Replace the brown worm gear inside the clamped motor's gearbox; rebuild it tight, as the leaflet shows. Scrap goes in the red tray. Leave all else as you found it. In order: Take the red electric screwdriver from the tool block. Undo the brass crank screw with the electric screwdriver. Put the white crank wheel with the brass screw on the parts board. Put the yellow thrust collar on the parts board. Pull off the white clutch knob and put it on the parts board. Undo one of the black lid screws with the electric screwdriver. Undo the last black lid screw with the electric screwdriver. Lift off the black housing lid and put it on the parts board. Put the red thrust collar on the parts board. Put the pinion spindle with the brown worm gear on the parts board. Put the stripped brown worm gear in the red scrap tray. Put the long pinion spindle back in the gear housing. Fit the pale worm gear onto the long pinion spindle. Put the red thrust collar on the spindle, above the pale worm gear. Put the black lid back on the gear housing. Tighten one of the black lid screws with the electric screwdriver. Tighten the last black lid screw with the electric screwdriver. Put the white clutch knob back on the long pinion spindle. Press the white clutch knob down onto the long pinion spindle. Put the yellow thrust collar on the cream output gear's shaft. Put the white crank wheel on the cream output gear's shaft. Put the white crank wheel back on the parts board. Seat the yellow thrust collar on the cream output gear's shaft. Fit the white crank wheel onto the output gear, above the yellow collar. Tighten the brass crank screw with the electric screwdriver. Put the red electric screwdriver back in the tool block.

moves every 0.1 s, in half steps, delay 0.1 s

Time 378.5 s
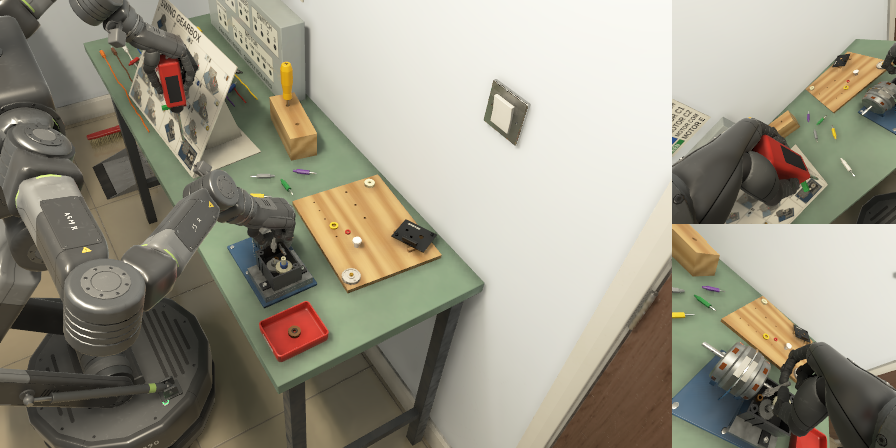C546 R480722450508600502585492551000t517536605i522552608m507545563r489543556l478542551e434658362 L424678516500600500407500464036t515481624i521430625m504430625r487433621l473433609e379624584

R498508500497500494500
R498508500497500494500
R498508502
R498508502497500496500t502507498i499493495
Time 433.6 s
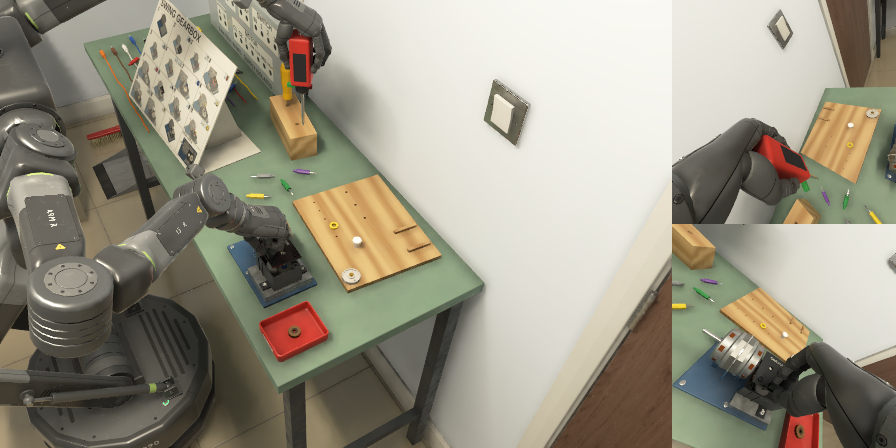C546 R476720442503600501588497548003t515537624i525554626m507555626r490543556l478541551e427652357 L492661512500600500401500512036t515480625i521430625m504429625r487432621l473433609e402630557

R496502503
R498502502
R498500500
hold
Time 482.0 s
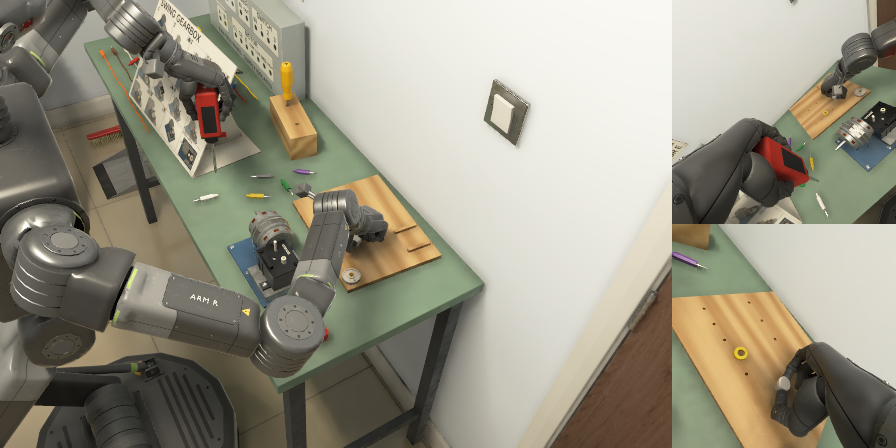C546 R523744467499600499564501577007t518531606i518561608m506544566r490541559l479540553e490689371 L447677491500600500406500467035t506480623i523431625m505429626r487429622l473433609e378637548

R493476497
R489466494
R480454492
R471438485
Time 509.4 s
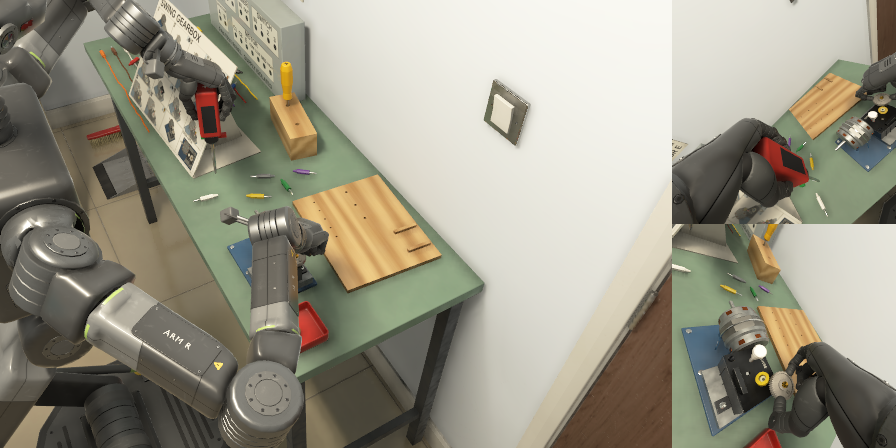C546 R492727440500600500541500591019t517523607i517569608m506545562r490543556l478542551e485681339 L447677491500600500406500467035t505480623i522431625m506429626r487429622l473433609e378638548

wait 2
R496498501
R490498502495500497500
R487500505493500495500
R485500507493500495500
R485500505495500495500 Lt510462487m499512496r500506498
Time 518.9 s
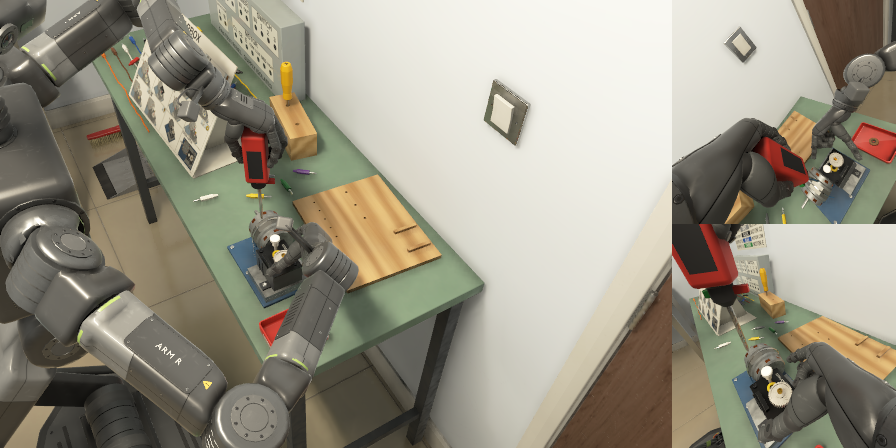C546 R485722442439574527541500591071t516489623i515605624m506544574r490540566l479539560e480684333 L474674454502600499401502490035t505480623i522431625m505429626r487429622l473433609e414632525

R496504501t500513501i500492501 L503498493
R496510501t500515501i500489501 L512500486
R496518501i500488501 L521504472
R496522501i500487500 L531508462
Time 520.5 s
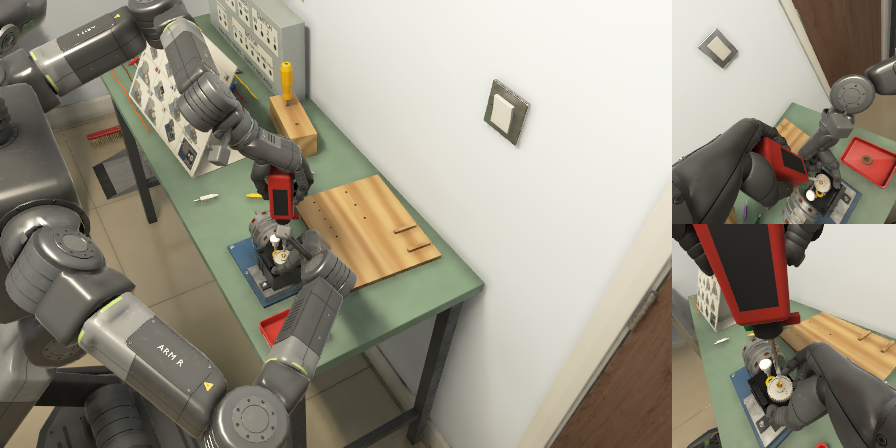C546 R485727442439574528541500591030t515515625i515577626m506543575r490540567l479540560e479686333 L485684441502600499401502490035t505480623i522431625m505429626r487429622l473433609e426636512

Rt500505500i500495500
hold
Rt500505500i500495500
Rt500504500i500495500
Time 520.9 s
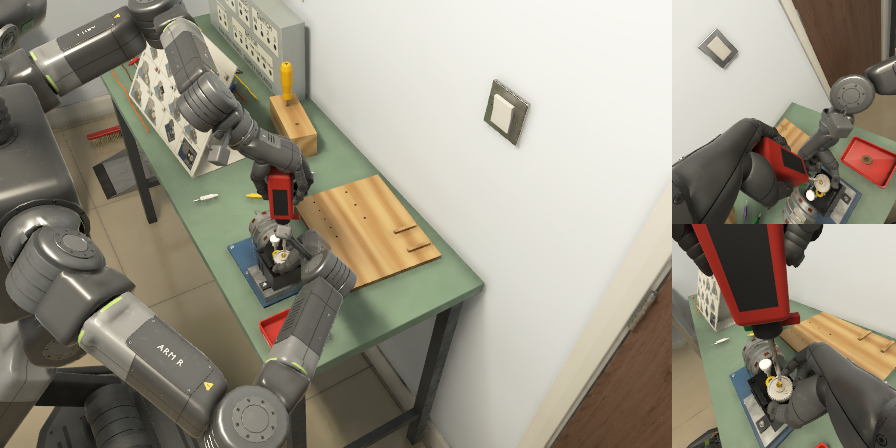C546 R485727442439574527541500591024t516519625i515573625m506544575r490540567l479539560e479686333 L485684441503600499401502490035t505480623i522431625m505429626r487429622l473433609e426636512

Rt499504500i499495500
Rt499504499i500495499
Rt501519495i502481495m500500497r500500497l500501498
Rt503533488i505468487l501500497
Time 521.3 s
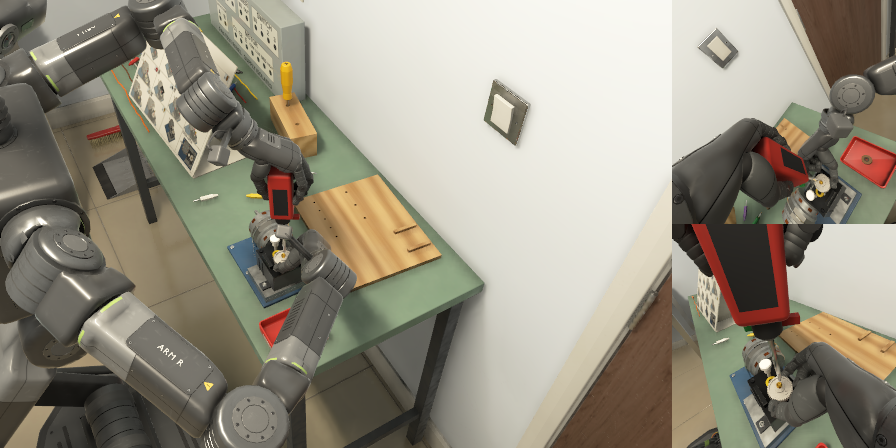C546 R485727442439574528541500591020t515522625i515570626m506543575r490540567l479539560e479686333 L485684441502600499401502490035t505480623i522431625m505429626r487429622l473433609e426636512

Rt504538485i506464484m500500497r500500497
Rt504538485i504463483m500500497r500500497l501501497
Rt504537485i498463482m500500497r500500497l501501497
Rt506537485m500500497r500500497
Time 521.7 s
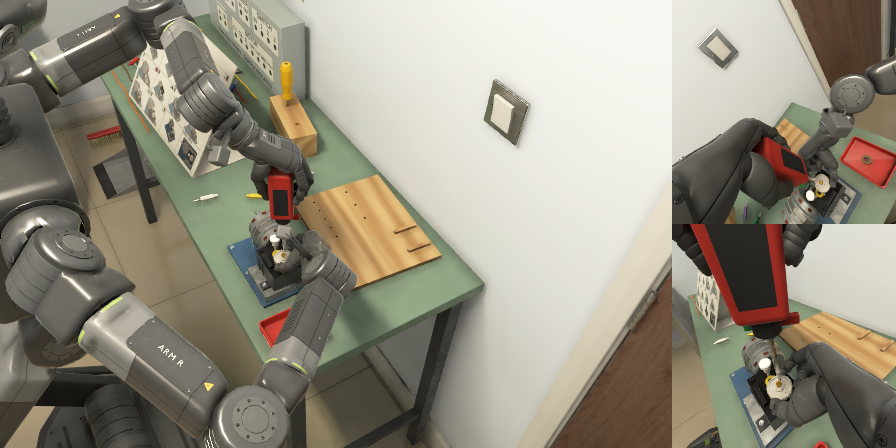C546 R485727442439574527541500591017t515525624i519569626m506544571r490540563l479539557e479686333 L485684441502600499401502490035t505480623i522431625m505429626r487429622l473433609e426636512

Ri506463483m500500497r500500497l500500498
hold
Rm500500497r500501497l500500498
L496490501
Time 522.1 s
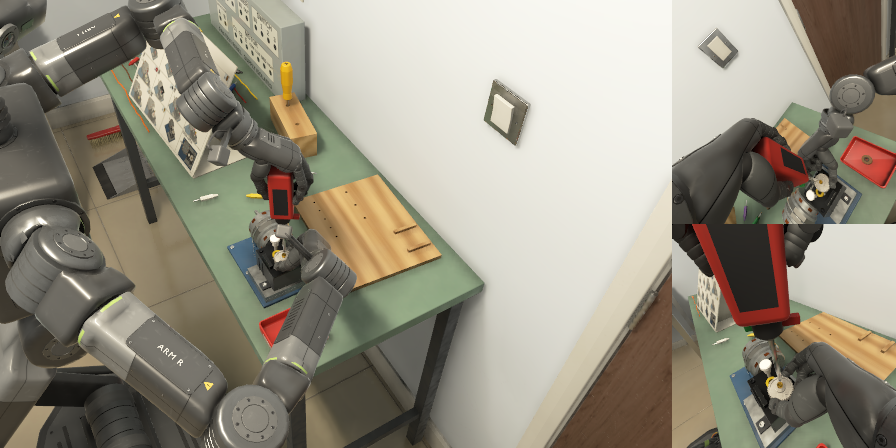C546 R485727442439574528541500591017t516524624i515569625m507544567r490540559l479540554e479686333 L485684441502600499401502490035t505480623i522431625m505429626r487429622l473433609e426636512

Rm500500497l500501498 L496480501
Rr499501499 L495466505
L490452512500498500500
Rm500501499r499501499l500501499 L477452529500496500500
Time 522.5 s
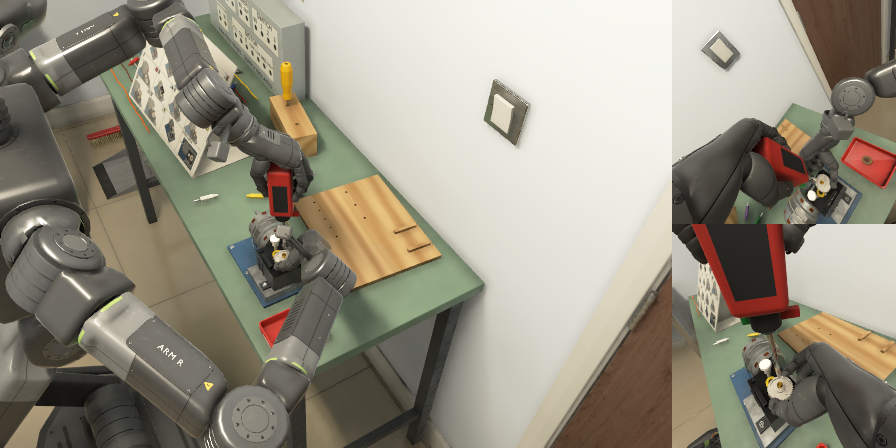C546 R485727442439574528541500591017t516524624i515569625m507544564r490541557l479541552e479686333 L485682441503600499401502490035t505480623i522431625m505429626r487429622l473433609e425635512

L455468555500492500500
L437488577500488502500e449490565
Rm500501499r500502499 L427498589500486502500e438494573
R496496501 L425500589500486502500e432496572
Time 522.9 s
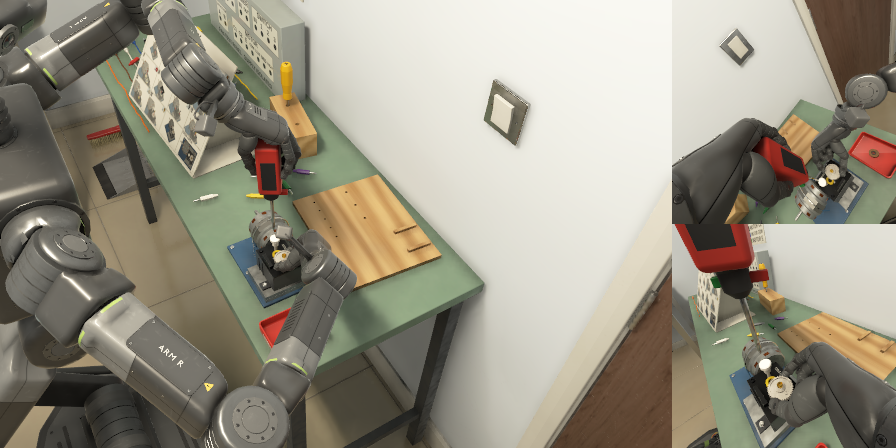C546 R485727442439574528541499591018t516524624i515569625m507545563r490542556l478542551e479686333 L478676450502600499401502485035t505480623i522431625m505429626r487429622l473433609e419632520

R498492498 L425500589502486502500e428502571
R498488498 L425500589502488502500e421506568
R498486500 L427498589503488504500e415506565
R498484500 L427498589501486504500
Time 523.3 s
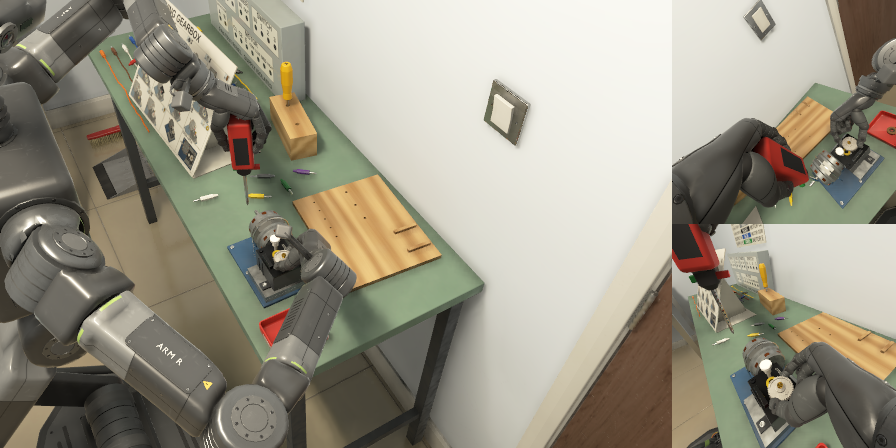C546 R485727442439574527541500591018t515524624i515569625m506545562r490543556l478542551e479685333 L464677468502600499403502476035t505480623i522431625m505429626r487429622l473433609e404633534

R498484500 L432498582500486502500
R498482500 L438498571500488502500
R500482500 L450498558502492502500
R500480500 L461498544502494502500
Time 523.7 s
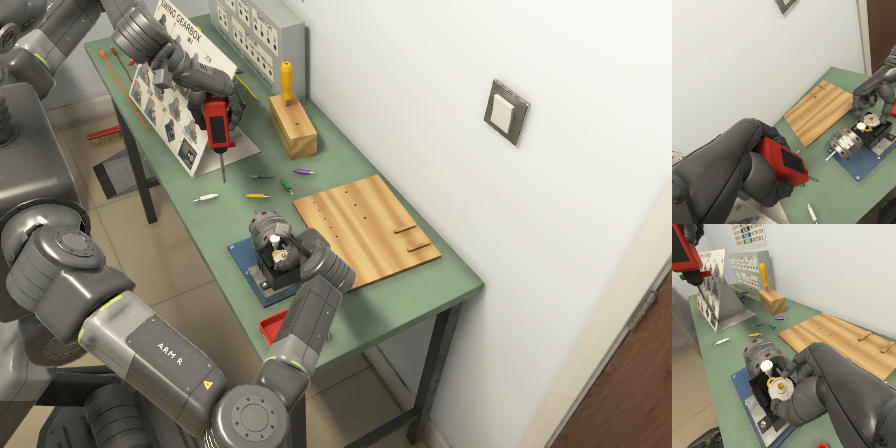C546 R484726442439574527541500591018t513524624i515569625m507545562r490543556l478542551e479685333 L451677484501600499405501468035t505480623i522431625m505429626r487429622l473433609e387635545

R500478500 L473498528
R500476500 L485498515500498500500
R500484498t502520491i503484493 L493498507
R510478500498502500500t502517493i502487495e506486501
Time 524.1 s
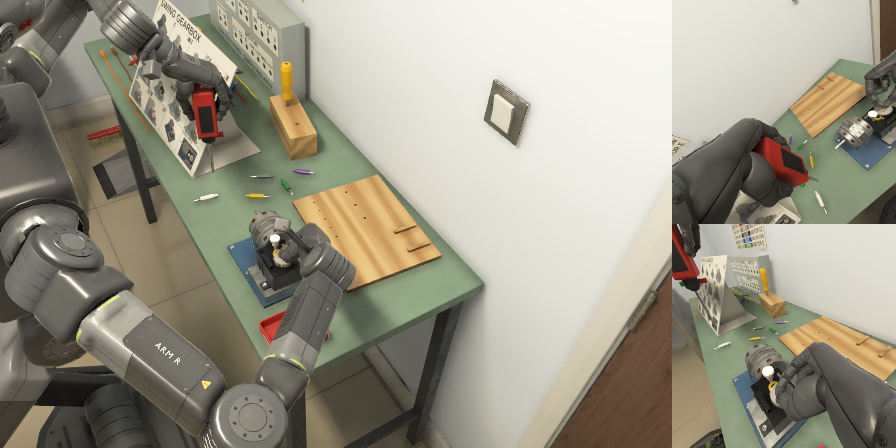C546 R485723442439574528541499591000t516542620i518549619m507545562r490543556l478542551e480684333 L445677490500600500406500465035t505480623i522431625m505429626r487429622l473433609e378637548

R528474499498504500500t499491504i497512506m500498512r500497510l501497509e509484502
R528482499t501500502i499505503m500498511l501497508
R514492499500502500500t500492503i498511504m500499510l501498508
Rm500500502r500500502l500500503
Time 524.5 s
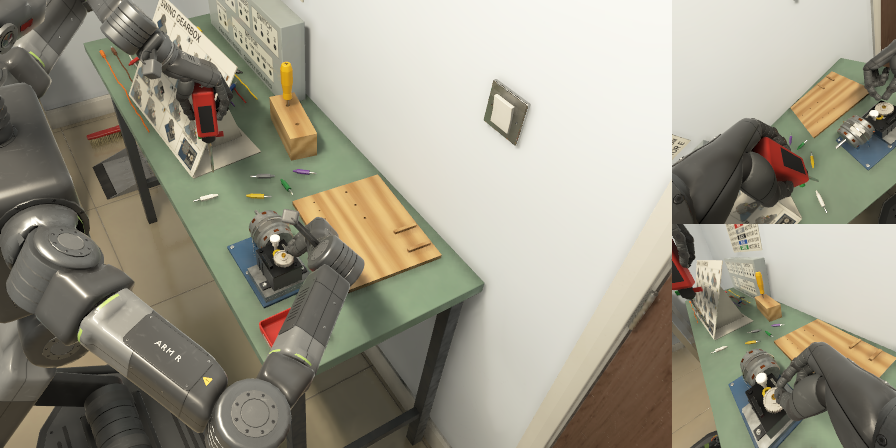C546 R489719442439574528543500590000t515538622i516555624m507543571r490540563l479539557e481682333 L445677491500600500406500465035t505480623i522431625m505429626r487429622l473433609e378638548

Rm500500501r500500501 Lt507462487r501504500
R498498500
hold
Lt509462487r500506499
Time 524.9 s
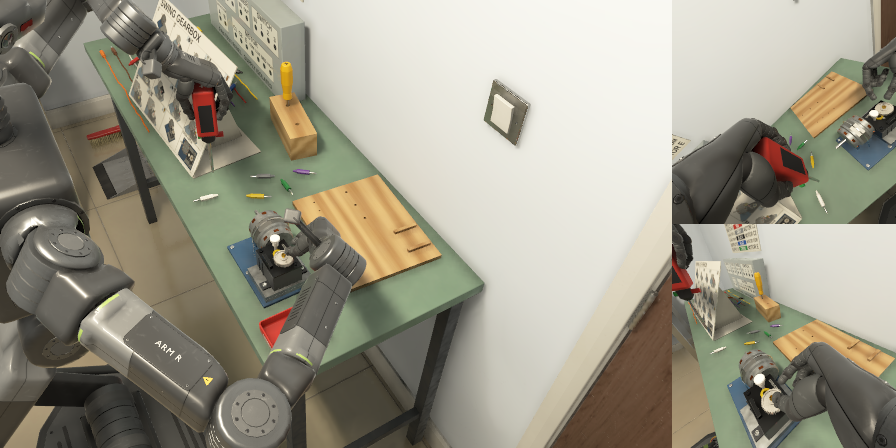C546 R489719442440574529543500590005t515533624i516561625m507543574r490540566l479539560e481682333 L445677491500600500406500465035t504480623i522431625m505429626r487428622l473433609e378638548

hold
hold
hold
Rt500494502i499508502
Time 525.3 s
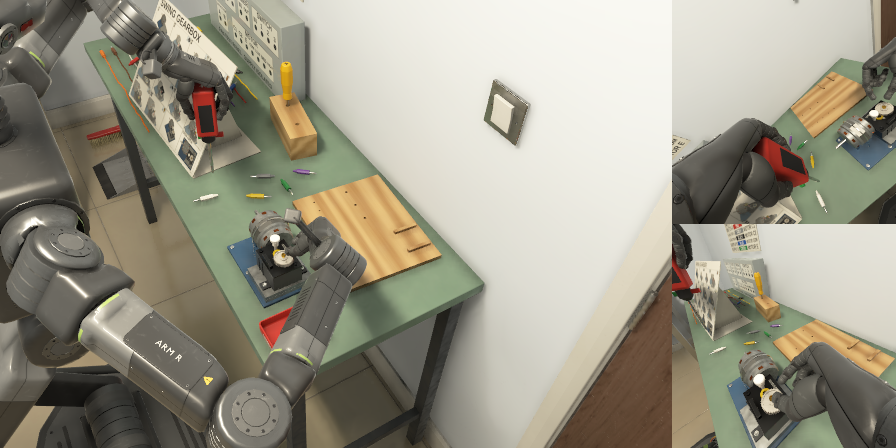C546 R489719442440574529543500590005t515533624i516561625m507543574r490540566l479539560e481682333 L445677491500600500406500465035t505480623i522431625m505429626r486429623l473433609e378638548

Rt499480503i498523503
Rt500466501i499535500
Rt500463497i500535496
Rt501473496i501523495
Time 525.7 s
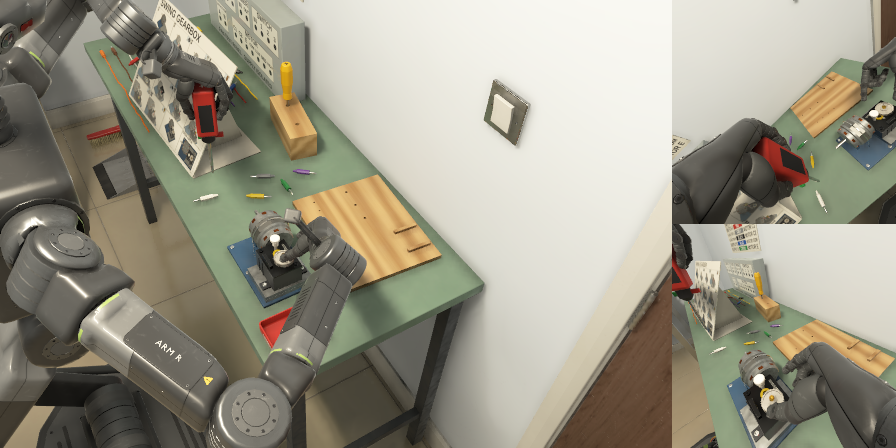C546 R489719442440574529543500590043t514509627i514589628m507543574r490540566l479539560e481682333 L445677491500600500406500465035t505480623i522431625m505429626r486429623l473433609e378638548

hold
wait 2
Rt500499500
R496498499500500498500t500510501i500489502
R496498499497500493500t500515501i500483499
